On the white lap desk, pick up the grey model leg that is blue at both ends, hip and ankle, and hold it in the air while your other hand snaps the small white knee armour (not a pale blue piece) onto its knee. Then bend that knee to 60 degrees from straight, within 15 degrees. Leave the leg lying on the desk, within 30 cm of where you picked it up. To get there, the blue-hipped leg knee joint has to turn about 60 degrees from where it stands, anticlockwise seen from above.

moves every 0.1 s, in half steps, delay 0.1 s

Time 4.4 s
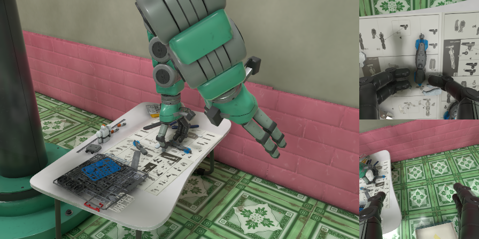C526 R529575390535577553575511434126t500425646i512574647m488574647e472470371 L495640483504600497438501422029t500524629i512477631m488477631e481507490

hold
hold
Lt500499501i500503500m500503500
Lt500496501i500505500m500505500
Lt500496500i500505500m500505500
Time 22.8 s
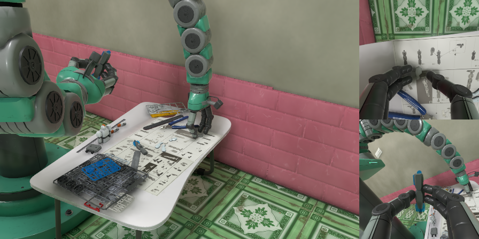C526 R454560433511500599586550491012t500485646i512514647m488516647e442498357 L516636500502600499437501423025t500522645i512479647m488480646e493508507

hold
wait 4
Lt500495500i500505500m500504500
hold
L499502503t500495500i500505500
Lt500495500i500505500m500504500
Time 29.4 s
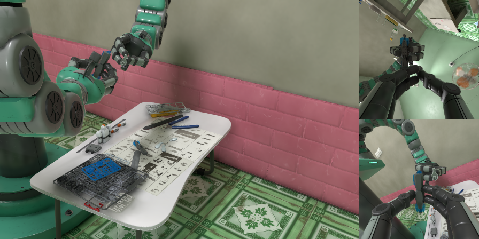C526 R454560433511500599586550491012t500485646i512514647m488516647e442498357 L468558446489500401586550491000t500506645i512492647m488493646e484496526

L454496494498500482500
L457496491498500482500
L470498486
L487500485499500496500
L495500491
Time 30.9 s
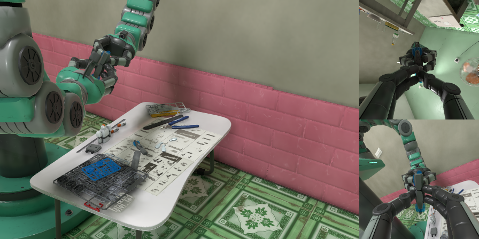C526 R454560433511500599586550491010t500486646i512513646m488515646e442498357 L457557441490500401592537490000t500506645i512492647m488493646e480497521

Rt500518492
L501500496
Rt500519491i500485494m500482492 L500500494
L499500492
Rt500521490i500483493m500480492 L499500490
Rt500524488i500482492m500478490
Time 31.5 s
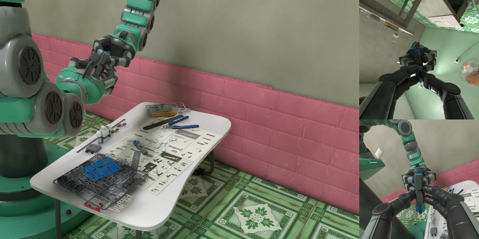C526 R454560432511500599586550490010t500487646i512513646m488515646e442498357 L457557440489500401592538490000t500506645i512492647m488493646e480497520

Rt500525487i500481491
hold
hold
L499500490
L498500486
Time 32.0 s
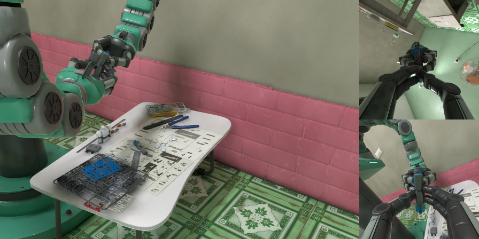C526 R454560432511500599586550490010t500487645i512512646m488515646e442498357 L457557440489500401592538490000t500506645i512492647m488493646e480497520

L497500484
R501498508 L497498484
L498498486
hold
hold
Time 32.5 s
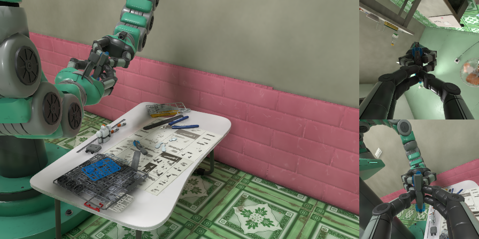C526 R454560431511500599586550490010t500487645i512512645m488515646e441498356 L457557438490500401592538490000t500506645i512492647m488493646e479497518

L498500494e491498492
L500500500
L499500503
L499500504
L501500508
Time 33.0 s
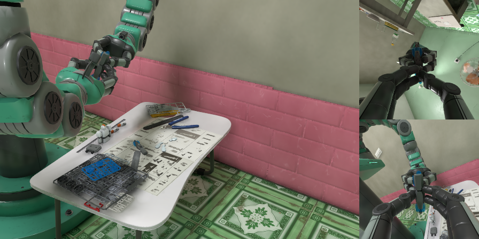C526 R454560432511500599586550490010t500487645i512512645m488515646e442498357 L457557440490500401592538490000t500506645i512492647m488493646e479497519

L501500510
Rt500519491i500485494m500481492
Ri500486494m500482492
Rt500521490i500484493m500480491
Rt500524488i500482492m500478490
Rt500522489i500483493 Lt500477485i500521489m500517491
Rt500518491i500486494m500482492 Lt500485491i500514493m500511494
Rt500515494i500489496m500484494 Lt500501497i500500497m500498498
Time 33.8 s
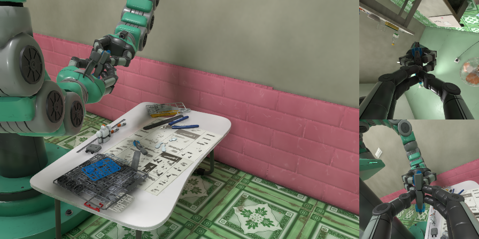C526 R454560433511500599586550491010t500487645i512513646m488515646e442498357 L457557441490500401592538490000t500506645i512492647m488493646e479497520

Rt500513494i500490496m500486494 Lt500513501i500491500m500489501
Rt500512496i500491497m500487495 Lt500515501i500488500m500487501
Rt500509497i500493498m500489496
Rt500507498i500495498m500492497 L501500502t500505501i500495501m500495501
Ri500496498
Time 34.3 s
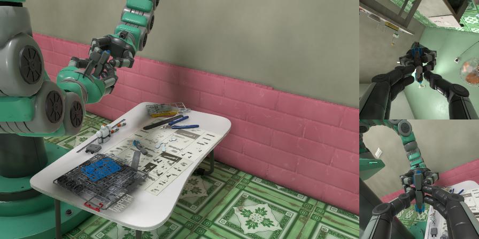C526 R454560433511500599586550491011t500486646i512513646m488515646e442498357 L457557441490500401592538490019t500519645i512483646m488482646e479497521

Rt500507497m500493497
Ri500496499
Rm500493498 Lm500501500
Ri500496499
hold
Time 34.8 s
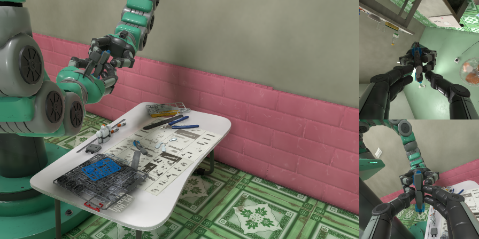C526 R454560433511500599586550491012t500485646i512513646m488516646e442498357 L457557441490500401592538490022t500520646i512481647m488481647e479497521

Lt500502500i500498500m500498500
L499502504502500506500t500507500i500494500m500493500
L499506509502500514500
L489522510502500518500
L477538507502500518500
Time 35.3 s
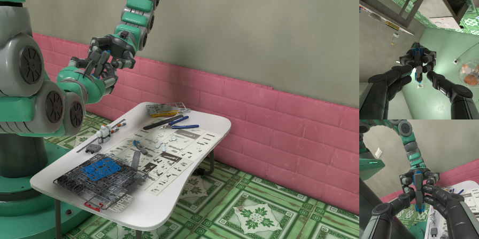C526 R454560433511500599586550491012t500485646i512513647m488516647e442498357 L457558442490500401590542491031t500525646i512477647m488477647e480497522

L472540492502500512500
L478530476
L488516470
L494506475500500500500
L498502486
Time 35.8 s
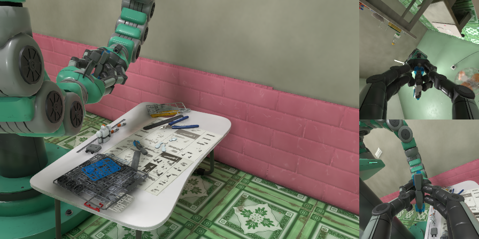C526 R454560433511500599586550491012t500485646i512513647m488516647e442498357 L452566439490500401586550491034t500527646i512475647m488475647e476505514

hold
hold
hold
Lt500494500i500506500m500506500
hold
Lt500494500i500506500m500506500
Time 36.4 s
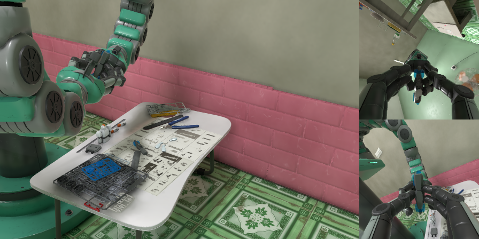C526 R454560433511500599586550491012t500485646i512513647m488516647e442498357 L452566437490500401586550491030t500524646i512478647m488477647e475506512

Lt500494500i500506500m500506500
Lt500494500i500506500m500506500
Lt500494500i500506500m500506500
Lt500499500i500503500m500506500
Li500501499m500506499
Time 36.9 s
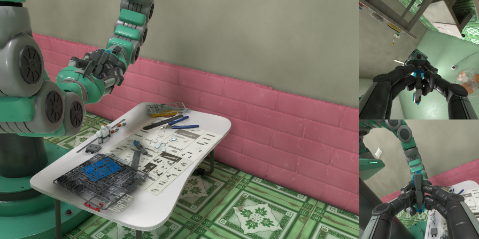C526 R454560433511500599586550491012t500485646i512513647m488516647e442498357 L452566437490500401586550491015t500517646i512484648m488485647e475506512

Lt500494498i500505498m500503499
Lt500489496i500508497m500505497
Lt500485494i500510496m500508496
Lt500487495
hold
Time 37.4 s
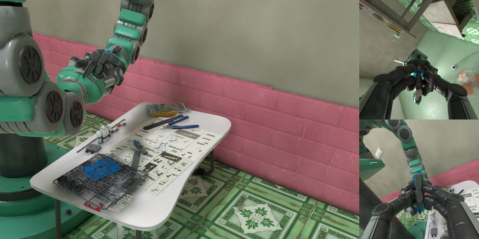C526 R454560433511500599586550491012t500485646i512513647m488516647e442498357 L452566437490500401586550491013t500516646i512485647m488486647e475506512

hold
Rt500503499i500498499m500497499
Rt500501500i500499500m500500501
Rt500499500i500501500m500501500
Rt500498500i500502500m500502500
Rt500498499i500502499m500502499
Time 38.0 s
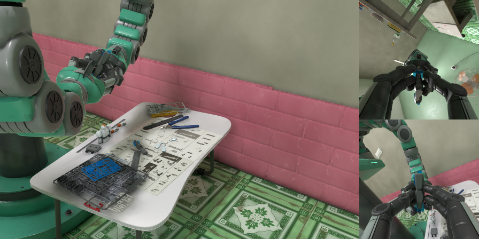C526 R454560433511500599586550491015t500484646i512515647m488517647e442498357 L452566437490500401586550491012t500515646i512486647m488486647e475506512

Rt500497500i500503500m500503500
Rt500494500i500506500m500505500
Rt500495500i500505500m500503500
hold
Ri500501500
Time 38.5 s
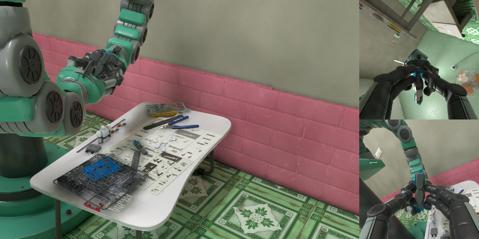C526 R454560433511500599586550491026t500478646i512521647m488521647e442498357 L452566437490500401586550491011t500515645i512487646m488486647e475506512

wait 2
R510490497500500506500 Li500508498m500510497
R518480496500500513500
R522474495500498513500
R522476497501498510500 Lt500491497i500507498m500508497
R522482497502500514500 Lt500492497i500505498m500507497
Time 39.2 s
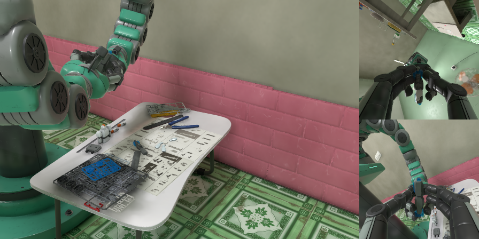C526 R458556432511501599583556491026t500478646i512521647m488521647e444493357 L452566437490500401586550491011t500515645i512487647m488486647e475506512

R520490498504502518500
R515500500504500524500 Lt500492497
R510506499503500530500
R506508500505500534500
R504508501505502536500
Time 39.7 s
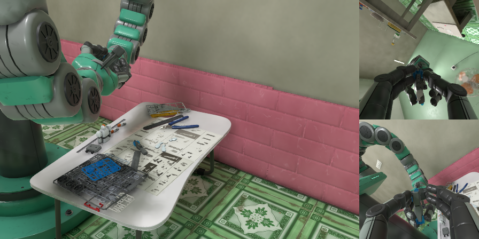C526 R462555431510500599568573493027t500477646i512521647m488521647e447492358 L452566437490500401586550491012t500515646i512486647m488486647e475506512

R503510501503500537500
R503510501503500535500t500501499
R503510501505500534500
R502510499505500534500
R502510499503500535500
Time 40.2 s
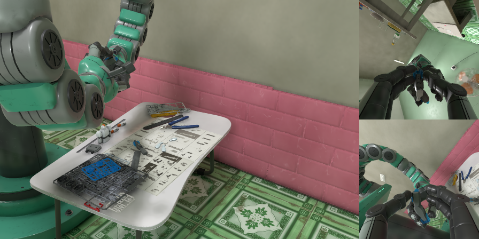C526 R463557432510500599540592496026t500478645i512521647m488521647e448495360 L452566437490500401586550491012t500515646i512486647m488486647e475506512

R502510499503500535500
R502510499503500535500
R500510500503500535500e496508495
R500508500503500535500e493508490
R499508498503502535500e493508490
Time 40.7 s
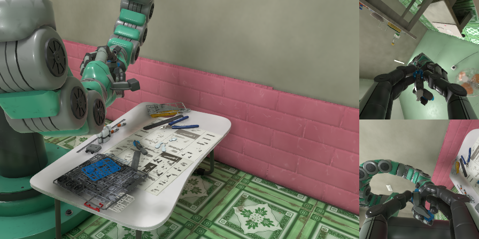C526 R463560432510500599508600499026t500478645i512521647m488521647e447498359 L452566437490500401586550491012t500515646i512486647m488486647e475506512

R497510499503502535500t500500501e494508496
R497510499504500532500
R498504501502500520500
hold
R500500500
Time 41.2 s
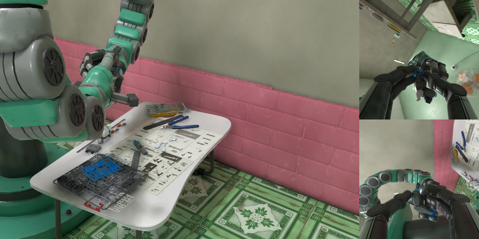C526 R463562432511500599483598502027t500477646i512521647m488521647e447499359 L452566437490500401586550491012t500515646i512486647m488486647e475506512

hold
R499500496
R498500482t500500499
R495500459499500498500e481504473 L501500504
R492500437499500496500e469506457 L504500524
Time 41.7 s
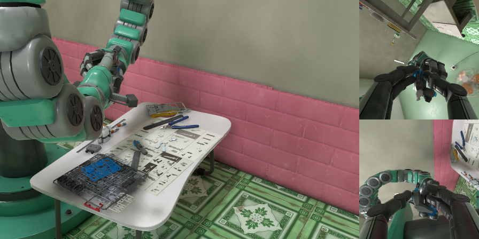C526 R463562429511500599483598501026t500478646i512521647m488521647e445499356 L452566437490500401586550491012t500515646i512486647m488486647e475506513

R491500425501500496500e465508457 L506500551
R493500433501500496500e469510462 L502502579
R494500447e471508467 L496506598500504500500
R497500470e481504481 L471518587508522499500t500491496i500506498m500509496
Re493502492 L440528563516544499500t500489496i500507498m500510496
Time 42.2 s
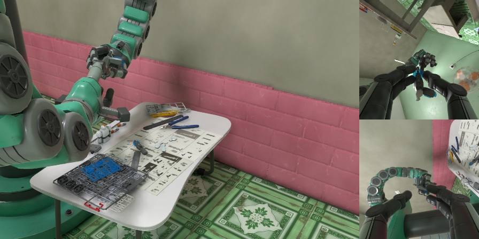C526 R461562413511500599486599501027t500478645i512521647m488521647e438501348 L452566453489500401586550491012t500515646i512486647m488486647e478506529

L425536549522556495500i500508497
L421544548526560490500
L430546556529560485500
L447544565527560481500t500489495
L471542574527558474500
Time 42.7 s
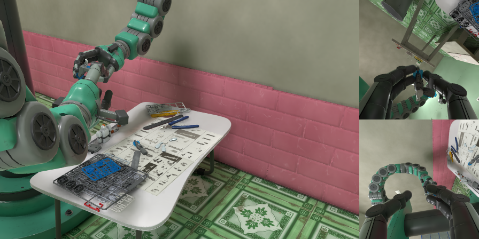C526 R461562412511500599486599501027t500478645i512521647m488521647e437501347 L433577469447521418578549462011t500515646i512487647m488486646e485501530

L492544580528556470500
L517546581527554466500
L540544578525554460500
L564542570522552457500
L583542564519548456500
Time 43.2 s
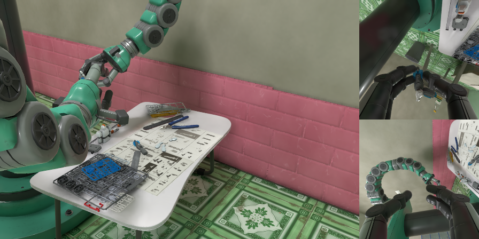C526 R461562412511500599486599501027t500478645i512521647m488521647e437501347 L432590491427554459566541437011t500515645i512487647m488486646e492490523

L600542550514544453500
L610540536513540454500
L616536520509536455500
L618534508507534456500
L615532497503532457500
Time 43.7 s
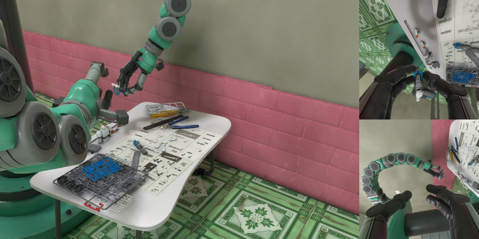C526 R461562412511500599486599501027t500478645i512521647m488521647e437501347 L460602505445583492552526418011t500515645i512487647m488486646e496480513

L616532488501530458500
L617532477499526458500
L617532467495526458500
L611532458493528458500
L607534453493528458500
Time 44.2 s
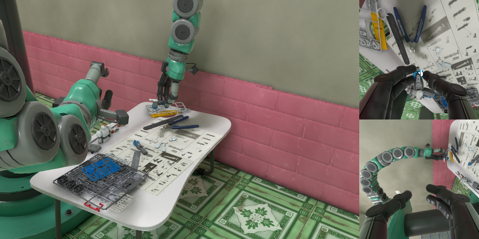C526 R461562412511500599486599501027t500478645i512521647m488521647e437501347 L491611502478597502535510407011t500515645i512487647m488486646e496481505

L590550454493522464500
L568568463495514477500
L535570478496506487500
L511560490
L501536496
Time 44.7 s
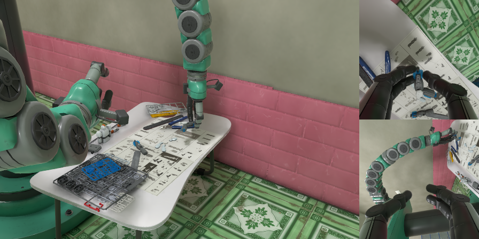C526 R461562412511500599486599501027t500478645i512521647m488521647e437501347 L513626493501600499520499402011t500515645i512487647m488486646e494496501

L497514497
Lt500493498i500504499m500508497
hold
hold
Lt500492497
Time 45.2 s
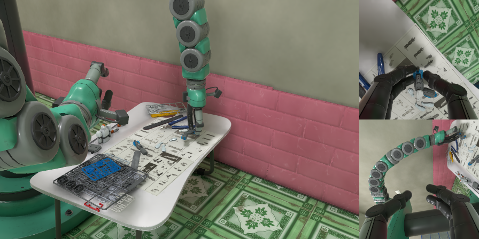C526 R461562412511500599486599501027t500478645i512521647m488521647e437501347 L513630492503600499520498402012t500515646i512486647m488486646e492501501

L500506500
L500516500502500499500
L500524500503500497500
L499522498503500497500
L502516499
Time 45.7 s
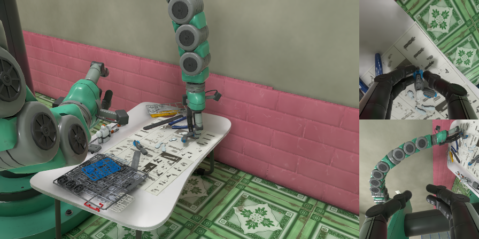C526 R461562412511500599486599501027t500478645i512521647m488521647e437501347 L513633492503600500520499402012t500515646i512486647m488486646e491504500

L504512499501500497500
L502510499
hold
hold
hold
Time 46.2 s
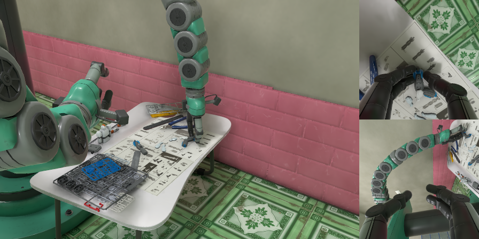C526 R461562412511500599486599501027t500478645i512521647m488521647e437501347 L513637492505600501520500402012t500515646i512486647m488486646e490508499

Lt500496498i500503499m500504498
Lt500499500i500501500m500501500
Lt500501500i500499500m500499500
Lt500501500i500498500m500498500
Lt500502500i500497500m500498500
Lt500503500i500497500m500497500
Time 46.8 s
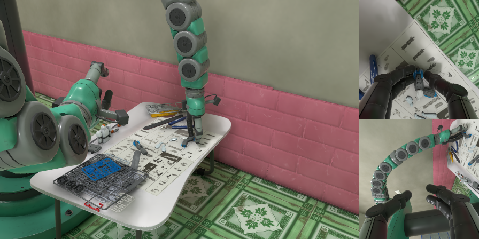C526 R461562412511500599486599501027t500478645i512521647m488521647e437501347 L513637492505600501520500402015t500517646i512485647m488485647e489508499

Lt500509500i500491500m500492500
Li500493500m500492500
Lt500505499m500494500
Lm500498500
Lt500499500
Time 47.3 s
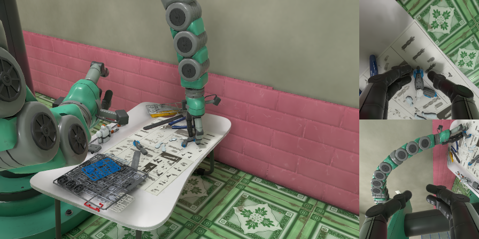C526 R461562412511500599486599501027t500478645i512521647m488521647e437501347 L513637492505600501520500402031t500525645i512477647m488477647e489508499

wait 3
L500484500t500502500i500498499m500498500
L498462501t500507500i500493499m500493500
L498438501498500494500t500511500i500489500m500489500
L494424502494500489500i500491500
L485424507491500484500
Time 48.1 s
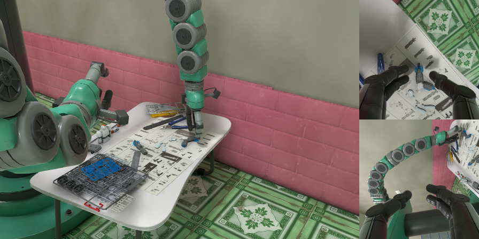C526 R461562412511500599486599501027t500478645i512521647m488521647e437501347 L513629492507600500520499402042t500530646i512471647m488471647e490499498

L483432512486500477500
L483436512486502475500
L481440512486502475500
L486450509487500479500
L488466508489500485500
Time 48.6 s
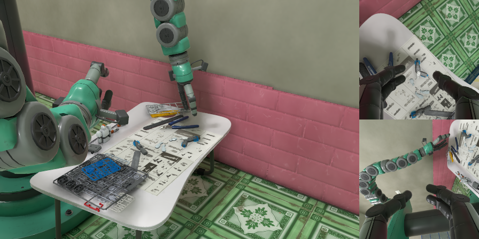C526 R461562412511500599486599502027t500478645i512521647m488521647e437501347 L509610494527596489517483403052t500535646i512466647m488466647e488480503

L495480504
L501492502499500496500
hold
hold
hold
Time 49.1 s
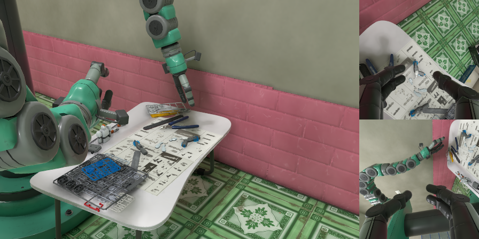C526 R461562412511500599486599501027t500478645i512521647m488521647e437501347 L507605495534593484516478404052t500535646i512466647m488466647e487478506

hold
hold
hold
hold
hold
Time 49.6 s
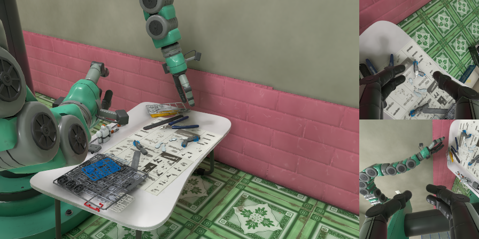C526 R461562412511500599486599501027t500478645i512521647m488521647e437501347 L507605496534593484516478404052t500535646i512466647m488466647e487478506

hold
hold
hold
hold
hold
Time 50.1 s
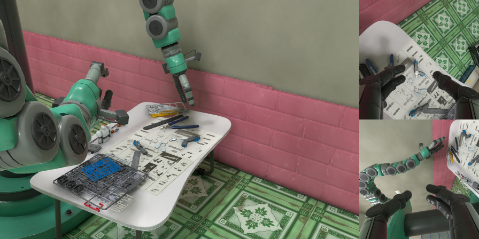C526 R461562412511500599486599501027t500478645i512521647m488521647e437501347 L507605496534593484516478404052t500535646i512466647m488466647e487478506

done
